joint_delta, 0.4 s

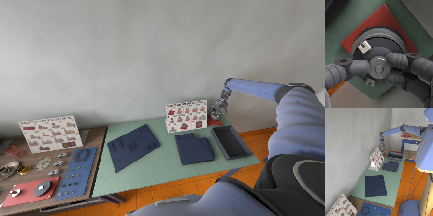R joints 73 64 -97 59 -67 4 53, 726 -809 901, -1 -1 -100, 83 55 -1, 22, tips 0 -25 158, 15 19 159, -15 20 160. Torso joints 914. Base. Camera 135 -36 1734, 69 -20 -69, -29 -96 -1

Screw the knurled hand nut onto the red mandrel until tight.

R515500473505510511314485t500512494i500492497m500491496 B500500500
